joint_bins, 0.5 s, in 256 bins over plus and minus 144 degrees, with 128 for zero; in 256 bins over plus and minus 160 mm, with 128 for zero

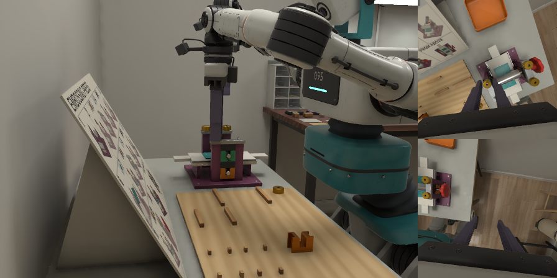R joints 153 70 -119 119 -57 108 -132, 314 -326 991, 0 0 -100, 1 -100 0, 60. L joints 108 18 -87 96 -71 97 -117, 407 28 924, 0 -1 -100, -28 -96 1, 31. Torso joints 219. Base. Camera 602 976 1122, -18 -96 -21, -98 18 2

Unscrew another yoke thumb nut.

128 128 128 128 128 128 128 119 126 128 131 128 126 130 94 0 128 128 128 128
